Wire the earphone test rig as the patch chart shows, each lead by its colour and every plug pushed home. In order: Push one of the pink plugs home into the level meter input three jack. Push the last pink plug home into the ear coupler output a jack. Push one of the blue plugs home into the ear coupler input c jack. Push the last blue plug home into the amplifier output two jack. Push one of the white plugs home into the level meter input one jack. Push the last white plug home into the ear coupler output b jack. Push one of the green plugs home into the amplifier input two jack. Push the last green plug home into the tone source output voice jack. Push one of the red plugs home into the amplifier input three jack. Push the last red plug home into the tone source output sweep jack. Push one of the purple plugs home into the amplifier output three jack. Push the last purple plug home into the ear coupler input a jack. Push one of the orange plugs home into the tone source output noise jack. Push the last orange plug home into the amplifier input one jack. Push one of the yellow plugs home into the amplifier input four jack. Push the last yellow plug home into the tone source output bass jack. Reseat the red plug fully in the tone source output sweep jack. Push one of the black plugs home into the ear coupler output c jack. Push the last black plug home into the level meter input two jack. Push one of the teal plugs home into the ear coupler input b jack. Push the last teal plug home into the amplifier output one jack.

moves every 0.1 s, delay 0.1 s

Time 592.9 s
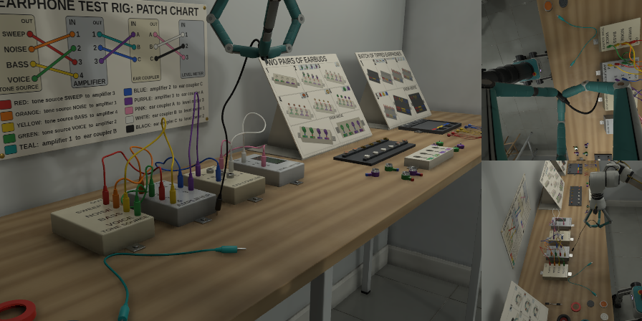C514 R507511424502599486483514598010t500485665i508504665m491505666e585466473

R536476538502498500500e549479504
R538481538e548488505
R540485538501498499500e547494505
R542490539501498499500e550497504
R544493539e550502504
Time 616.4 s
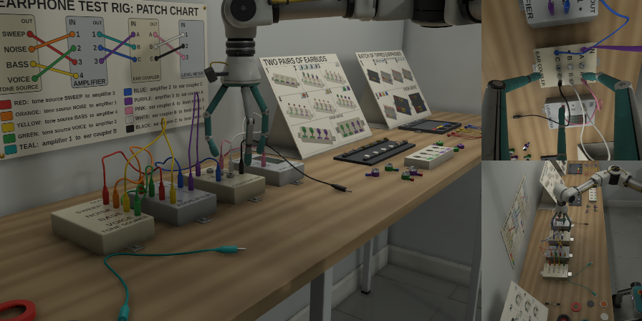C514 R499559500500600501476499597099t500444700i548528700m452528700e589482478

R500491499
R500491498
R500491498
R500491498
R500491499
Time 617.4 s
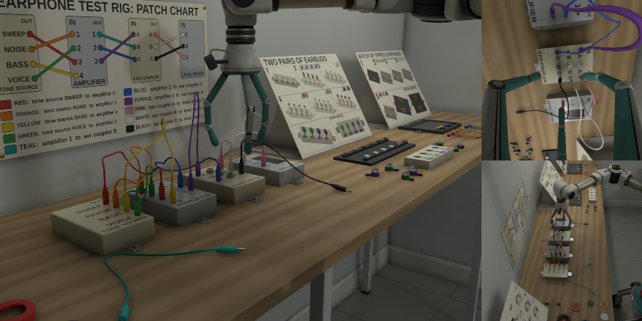C514 R499554500500600501476499597099t500444700i548528700m452528700e589480477

R500491499
R501491499
R501491499
R501491498
R500490498
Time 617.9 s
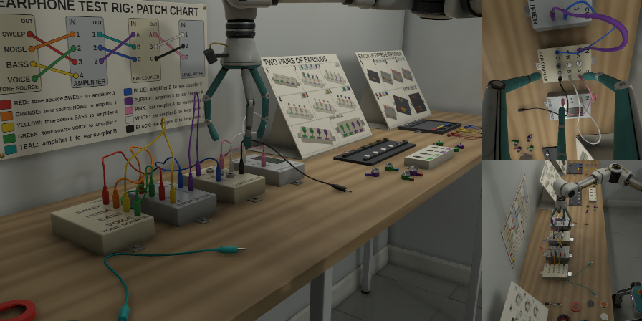C514 R499550500500600501476499597099t500444700i548528700m452528700e589478477

R500491498
R500492498
hold
hold
R500498499
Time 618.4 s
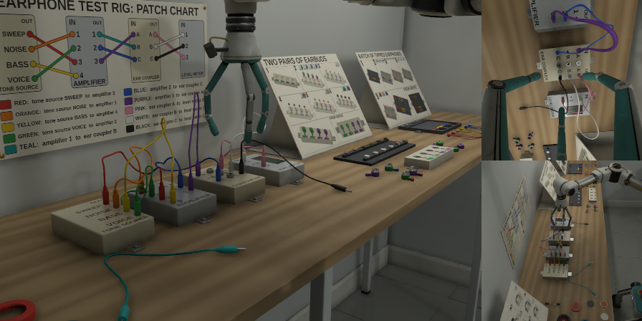C514 R499548500500600501476499597099t500444700i548528700m452528700e589477477

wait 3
R500493498t500503500i497498500m504498500e496497499
R500487498t500509500i492495500m509495500e497493498
R501476498t500511500i490494500m510494500
R502468498t500511496i490494493m510494491
R507465499499498499500t500512482i490494481m510494479
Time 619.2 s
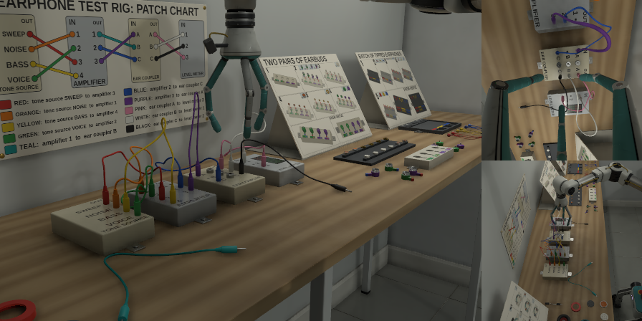C514 R499544500500600501476499597078t500454700i539523700m461522699e589474476

R513470499498495499500t500512473i490494471m510494470
R523484500497491498500t500512474i491495476m509495478
R533501501496487498500t500511486i492495488m509495490
R543518501495484497500t500510495i491495497m508495498
R549530501495482496500i495497499m505497499e536517511
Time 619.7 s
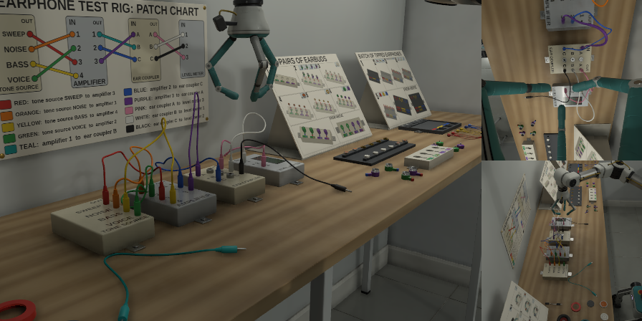C514 R506537500502600498467503594037t500475668i522513668m479512668e595473478

R552537501494480496500t500505500i495497500m504498500e537518510
R553539501494480496500t500502499i497498499m503498499e538518508
R553539501494479496500t500508496i490494495m510494495
R554540501494480496500t500502499i497498499m502499499
R554540501494480495500t500506497i493496497m506497497
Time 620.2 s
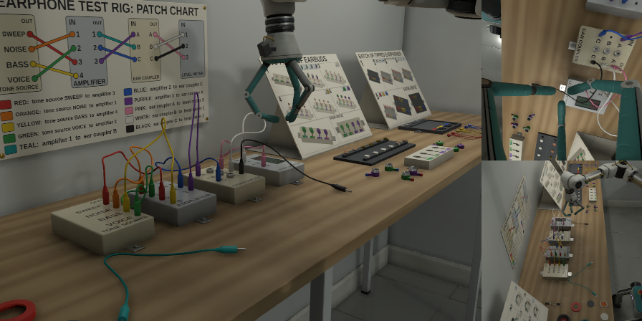C514 R525550501507599492445511583020t500482666i514508666m486508666e608479481

R552540501494480495500t500497503i504503503m496503503
R548536501495481496500
R543531500495483497500
R533524500496487498500m498501501
R524517499497491498500i501500500
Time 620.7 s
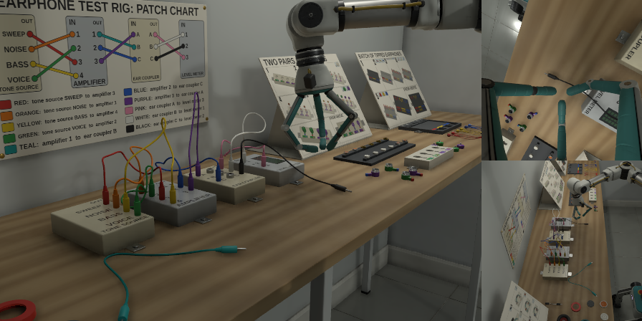C514 R545565502515598488426520565021t500482668i514509667m486509667e621486482

R513509499
hold
hold
hold
hold
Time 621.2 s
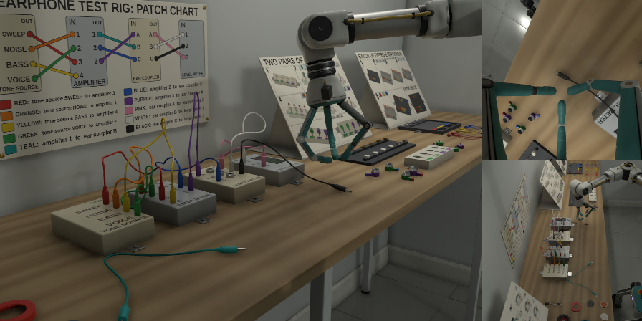C514 R551570502518597486422523558022t500482668i515509667m485509667e625488482

R501502497
R501505495500499500500
R502512491500498500500
R502517487501497500500e502504500
R502522484501496500500
R502524484500496500500
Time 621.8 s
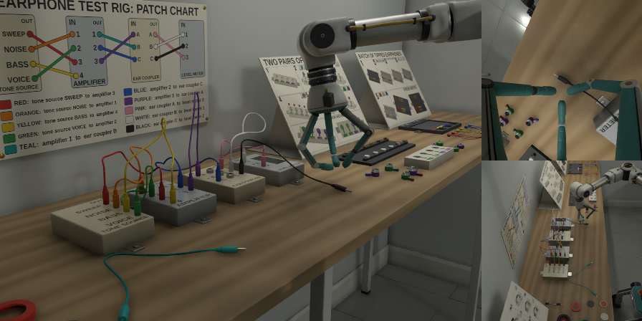C514 R552574499519597487421523557022t500482668i515509667m485509667e626489482

R502524486500496500500
R502523489
R501518492
R501513495
R500509498
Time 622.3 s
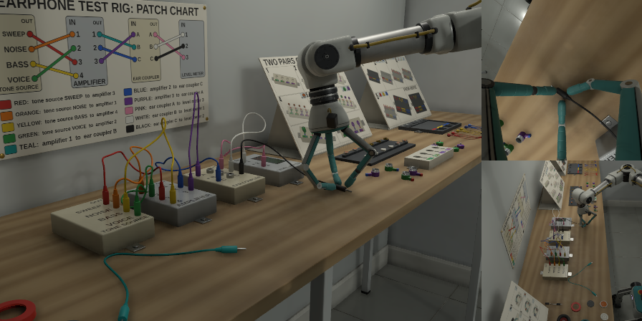C514 R552583495519597488419523553022t500482668i515509667m485509667e626492482

R500506499
R500504499t500501500
hold
hold
Rt500500501i497499501m503499501
Rt500500501i496498501m504498501
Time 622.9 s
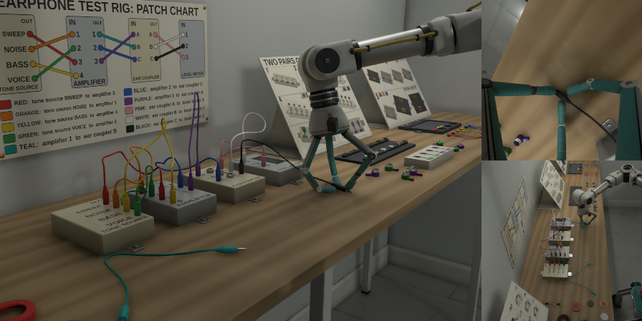C514 R552585495519598488418522553023t500481667i515508667m485509667e626493482

hold
Ri496498500m504498500
Ri496498500m504498500
Rm504498500
Rt500503499i498499499m502499499
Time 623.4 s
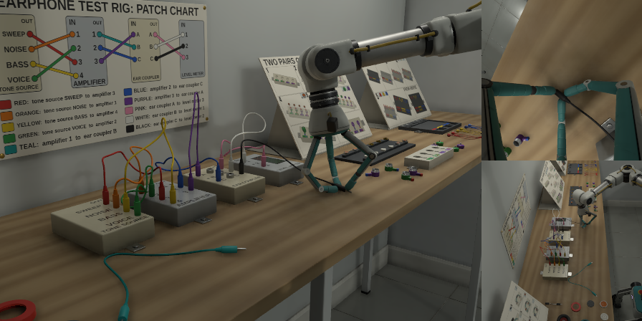C514 R552585495519598488418522553015t500480667i510505667m490505667e626493482

Rt500506497i495498497m504498497
Rm505498497
Rt500506498i494497497m506497497
Rt500506498i494497497m506497497
Ri493496497m507496497
Rt500507498i492496496m507496496
Ri491495496m508495496
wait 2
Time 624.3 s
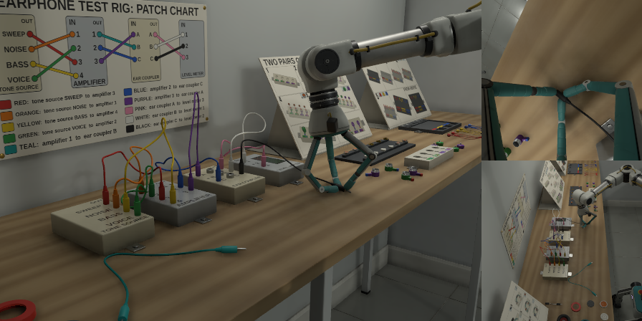C514 R552585495519597488418522553012t500483665i509505666m491505666e626493482

R501500499t500508497i491495495m510495495
R501497499t500509496i490494494m511494494
R500492499
R498485499501501501500i489494494
R495477501504504502500i489494493
R492469503507507504500t500506498
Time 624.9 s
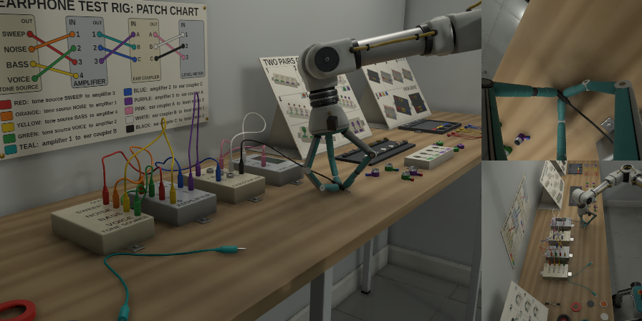C514 R552583495519597488419523554010t500485665i509504665m492504666e626493482

R487463505510510506500e507488499
R483459507512513508500e509485498
R480457509514515509500
R478455510515517510500i489496495m511496493
R478455509516517510500
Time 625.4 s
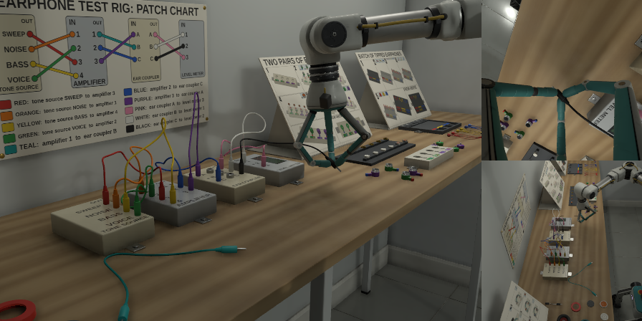C514 R546569499509600500427506568010t500485665i509504665m491504666e630487481

R477456510516517510500
R476456510517517510500
R475459510516517510500
R471465512516517511500
R468472514516517511500e484491501
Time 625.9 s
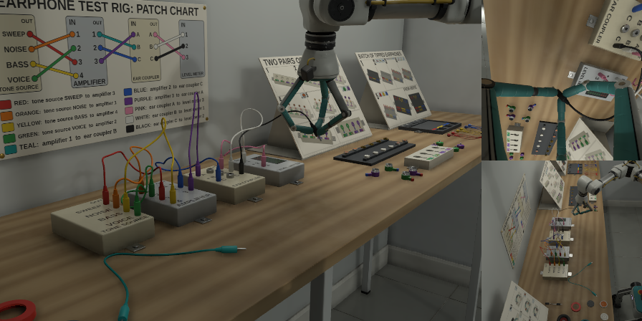C514 R537553504499598519443484581010t500485665i509504665m492504665e629484481

R463483517516517510500
R459491520517517510500
R456497522517517510500
R455501523516517510500
R457502521515515510500
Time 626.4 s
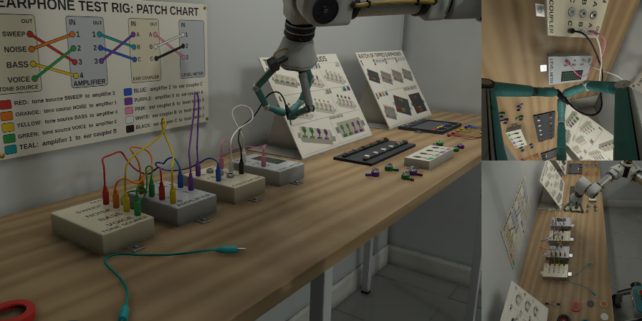C514 R522546513493591541467459585010t500485665i509504665m492504665e619482481

R461502519513513509500e465505499
R470502514511510507500
R479500510508507505500
R488499505505504503500
Ri488497494m512496493
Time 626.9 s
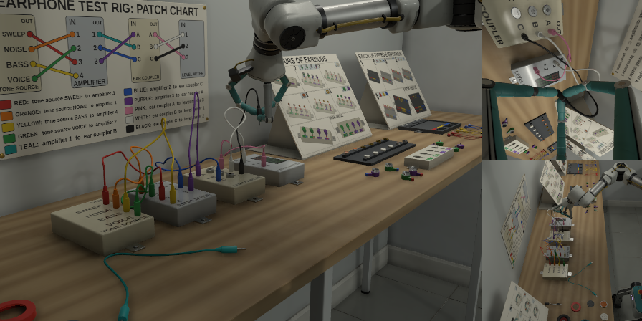C514 R507547522493582557487443581010t500485665i509504665m492504665e604483481

hold
hold
hold
R500502499
R500506499
R500513500
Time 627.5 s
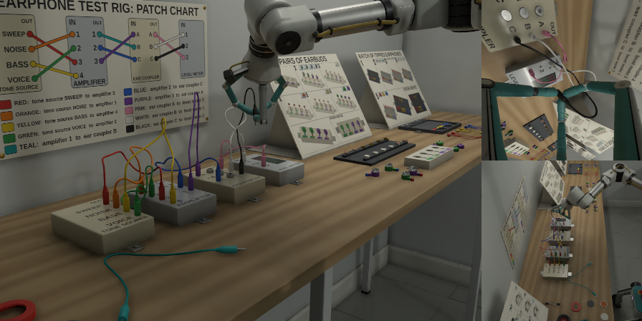C514 R506547523492581558489442580010t500485665i509504665m492504665e604484481

R499519500
R499527500501500500500
R498532500
R498534500
R498533500m512497493e497514500
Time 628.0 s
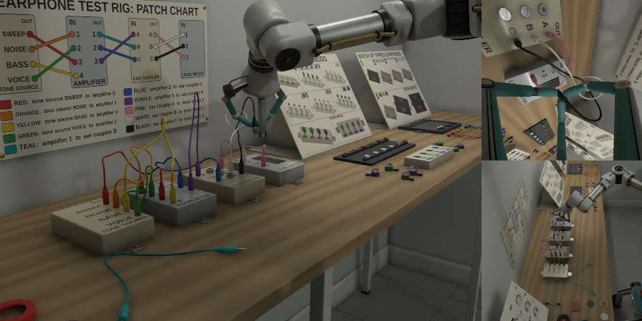C514 R506555523493581558489441580010t500485665i509504665m492504665e603488481

R499528499t500509495i488494494m512494494
R500521499
R500514498
R500509499
hold
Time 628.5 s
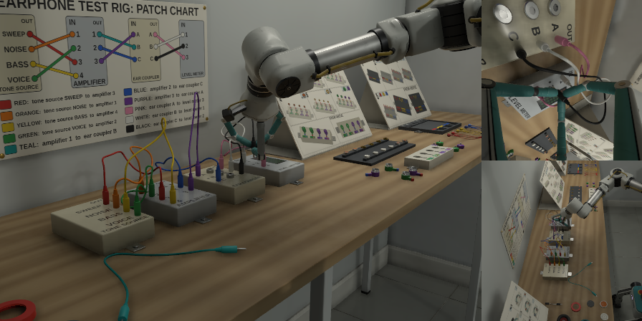C514 R505566524492581559489441580009t500486665i509504665m492504666e602492481

hold
hold
hold
hold
hold
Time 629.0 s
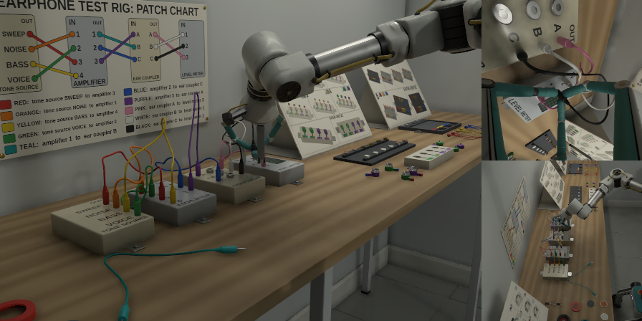C514 R505568524492581559489441580009t500486665i509504665m492504666e601493481

R500501499500500502500
R501502499501500503500
R501505499501499503500
R501506499501499503500
R501507498
R501507498
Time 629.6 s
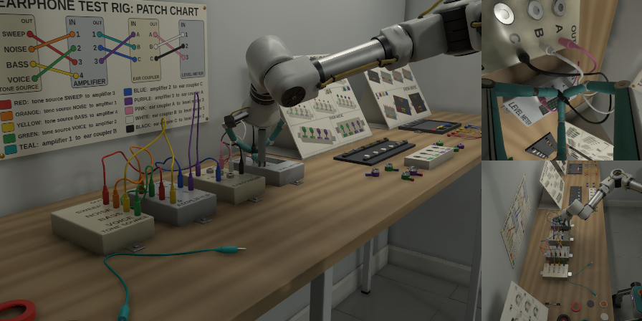C514 R505570524489580559490440579009t500486665i509504665m492504666e603494481

R500506497
R501506496
R500508496
R500508497
R500508497
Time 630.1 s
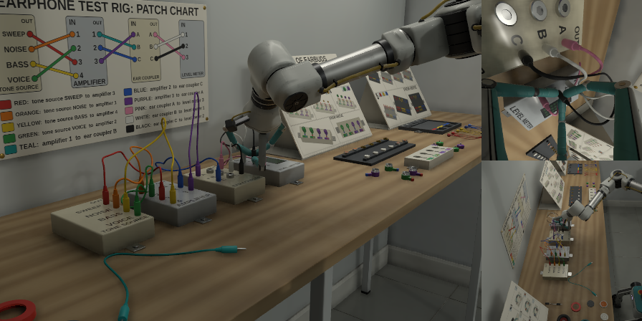C514 R505571523488580559491440579008t500487665i508505665m492505665e604496481

R501508498
hold
hold
hold
R501504499
hold
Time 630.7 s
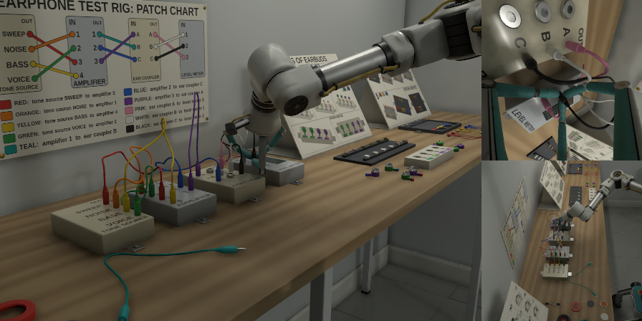C514 R505573523488580559491440579006t500489663i508505665m493505665e604496481

R501505499
hold
hold
R500499499
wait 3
R500498499
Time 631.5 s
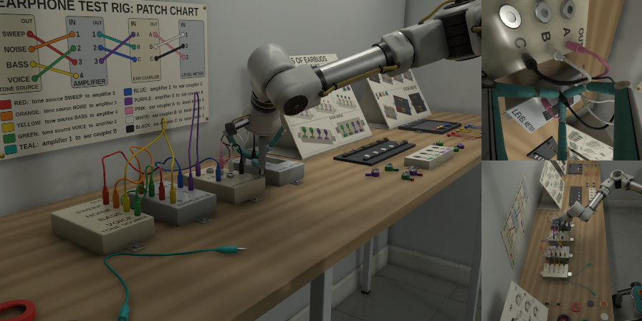C514 R505573523488580559490440580007t500488663i508505665m493505665e603496481

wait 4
R500501499t500506498i490494495m509494495
R500504499t500501500i497498498m502498498
R501505499t500496503i505503502m494503501
Rt500494504i508505503m492504502
R501504500t500494504i508504502m492504502
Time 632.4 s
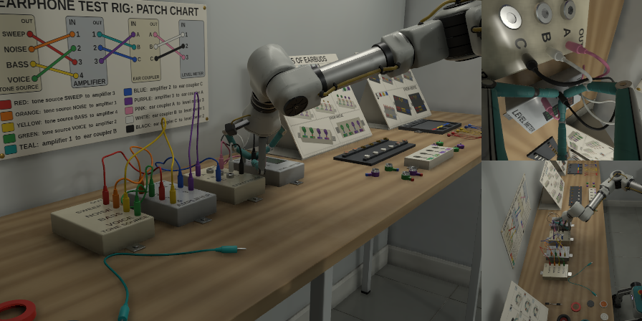C514 R505573523488580559490440579011t500487664i510506666m490507666e603497481

Rt500493505i506503502m494503502
Rt500492505i505503501m496502501
Rt500491505m497501501
Rt500490506
R501502500t500489506i500502501m499499500
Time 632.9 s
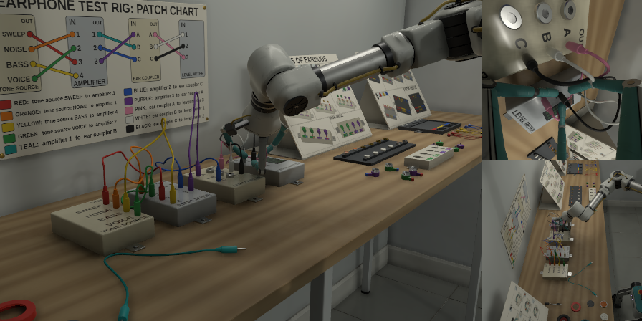C514 R505573523488580559490440580023t500487665i518509667m482511668e603497481

R501502500t500488506m500499500
R501501500t500488507i499502501m501499500
R501500499499501500500t500487506i498502500m502499499
R501498498495501499500t500487506
R501496497490501497500i497502500
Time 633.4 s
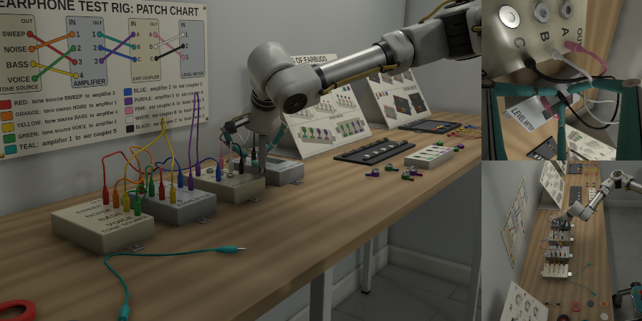C514 R505572523488581558490441580025t500483667i518509668m483509668e604496481

R501493496485500495500t500489505m501500500
R501492495483500495500
R501492494484500495500t500495502i499501500
R500492494488500497500t500499500i499500500
Rt500506498i500499500
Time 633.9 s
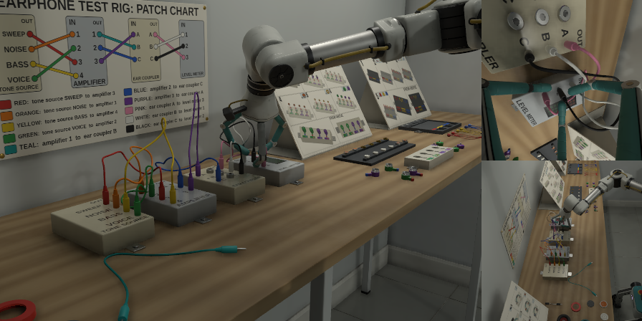C514 R506571521494591541488458590031t500472672i515511668m484510667e602493481

R500496497t500509496i500498500m500499500
hold
R500498499499500500500t500504498
hold
hold
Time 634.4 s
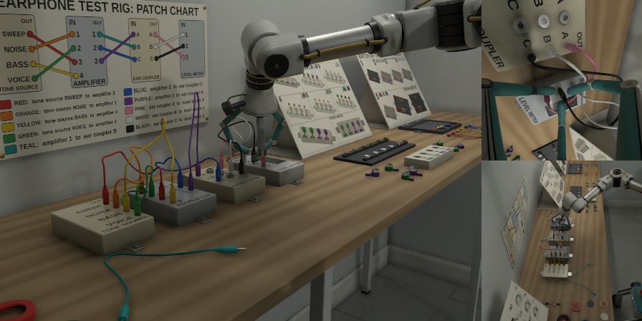C514 R506570520494593537487462592023t500482668i515509668m484509667e601492481

hold
Rt500505500i496497500m504498500
hold
Rt500505500i496497500m504498500
Rt500505500i496498500m504497500
Rt500505500i496498500m504497500
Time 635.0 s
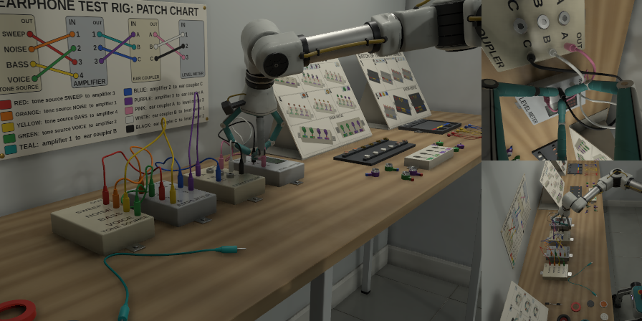C514 R505570520494593537487463592014t500487668i511506668m488507668e601492481

Rt500501499i499500499m501499499
Rt500504497i494497496m506497496
Rt500507495i490494494m510494494
Rt500511494i486492492m514492492
R501499498t500510494i485492491m515492491
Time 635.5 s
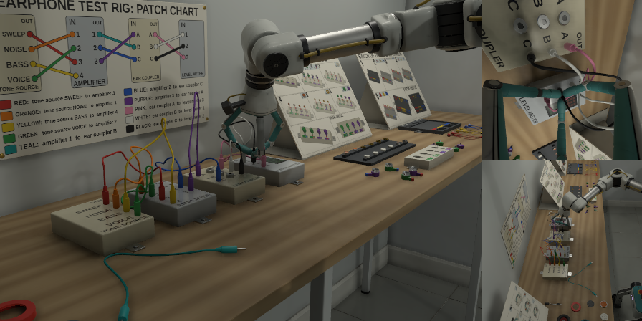C514 R505570520494593537487463592006t500493666i509504666m490505667e601492481

Ri486493492m514492492
Rt500508495i487493492m513493492
Rt500507496i488493493m513493493
Rm512494493
R500500498i489494494m512494494
R500501498t500506497m511494494
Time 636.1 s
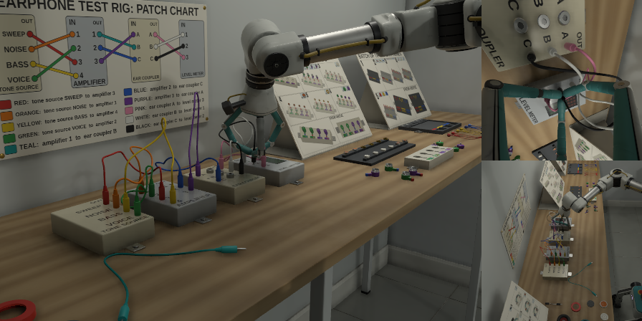C514 R506570520494593537487463592005t500494665i508504667m490505667e601492481

R500503498
R500506498
R501509498e498502500
R501512498
R501513498
R501514498
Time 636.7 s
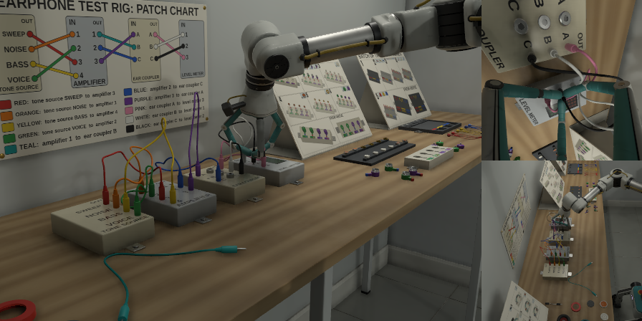C514 R505571520494593537487462592005t500495664i509505667m490506666e601492481

R501513499
Rt500505498i487492493m513492494
Rm514491493
hold
hold
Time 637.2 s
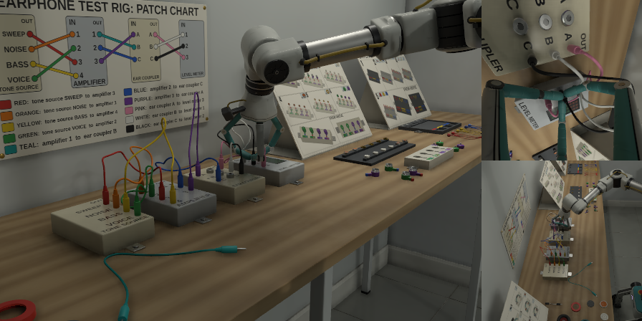C514 R505573520494593537487463592004t500497662i509505667m490507666e600493481

R502504498t500501504i490494498m511493498
R502503498t500486519i506503516m495502516
R502501499t500458533i524513526m477512526
R501498500t500455528i532519525m468519525
R500497500t500453522i533520516m468519516
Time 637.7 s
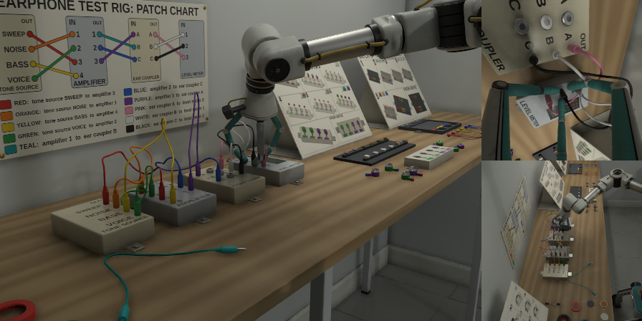C514 R506570520493592538488462592044t500484687i531515693m470517692e601492481

R500503498t500453513i529520508m471517509
R501503497t500452509i521515504m478513505
R501501496497500498500t500447505i513510501m485509501
R502500499492500497500t500447503i505506500
R502500501485500497500i500503499m495504499
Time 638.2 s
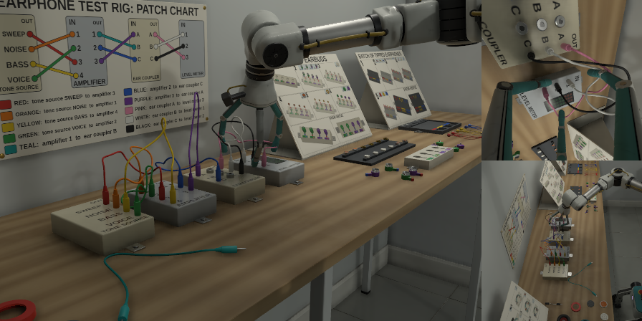C514 R505566519494593535487464592110t500450699i560534702m443533702e600491481

R500487506481501498500t500503500i496500499m498502499
R501483505477501498500t500518501i495498499m499501499
R500486505477501497500t500517501i494499499m500501499
R499489504479500498500i495499499m501500499
R500492502485500499500t500503500i496500499m501500498
